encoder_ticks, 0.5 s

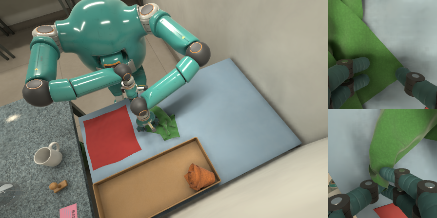R joints 121 29 -90 116 -93 73 -55, 336 67 57, 6 5 -100, 98 -20 5, 0, tips 0 -3 146, 12 5 147, -12 3 148. L joints 112 51 -94 103 -88 73 3, 480 98 26, -1 4 -100, 32 -95 -4, 31, tips 0 25 146, 12 -24 147, -12 -24 147. Torso joints 404. Base. Camera 804 137 833, -44 7 -89, 25 97 -5
3422,2378,1028,3368,995,2873,1418,0,0,-3,146,12,5,147,-12,3,148,3328,2633,977,3220,1052,2876,2087,31,0,25,146,12,-24,147,-12,-24,147,404,0,0,2048

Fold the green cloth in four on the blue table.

3422,2378,1028,3367,995,2873,1417,0,0,15,136,12,-10,140,-12,-14,139,3314,2628,971,3216,1038,2864,2088,33,0,26,146,12,-24,147,-12,-24,147,404,0,0,2048
